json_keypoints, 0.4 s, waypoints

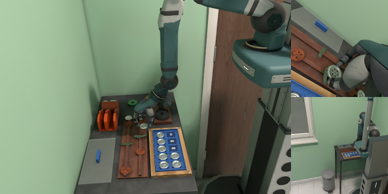R 535 13 905, 3 5 -100, 100 -8 2, 20, tips 16 21 124, 15 69 125, 7 44 66. Base. Camera 510 860 1550, 1 -86 -51, -100 3 -6
{"arm": {"points": [532.3, 6.2, 1024.8, 515.4, 14.4, 904.6, 555.4, 11.0, 905.4], "thumb": [15.7, 21.4, 124.2], "index": [14.7, 69.2, 125.4], "middle": [6.8, 43.9, 66.1]}, "base": [0.0, 0.0, 0.000]}

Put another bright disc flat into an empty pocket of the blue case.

{"arm": {"points": [463.8, 57.1, 1020.6, 452.6, 63.7, 900.7, 477.9, 64.7, 901.0], "thumb": [15.3, 27.2, 123.4], "index": [15.3, 63.2, 124.1], "middle": [6.8, 43.9, 66.0]}, "base": [-0.2, 0.0, 0.000]}
